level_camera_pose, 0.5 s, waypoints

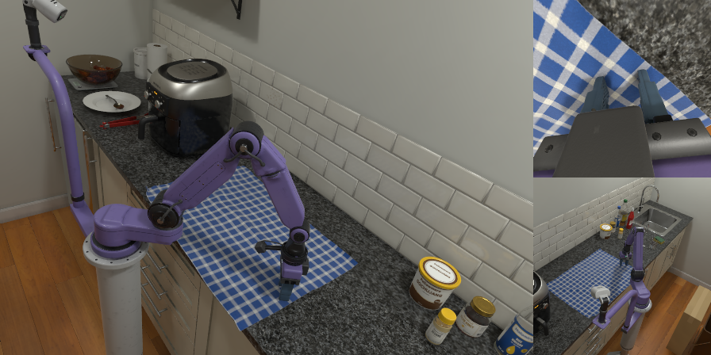R 178 796 703, 1 100 0, -2 0 -100, 40. Camera 809, 9 53 84, 99 -16 0
R545699426501600500498500400040

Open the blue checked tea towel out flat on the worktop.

R543698424500600500499500400040
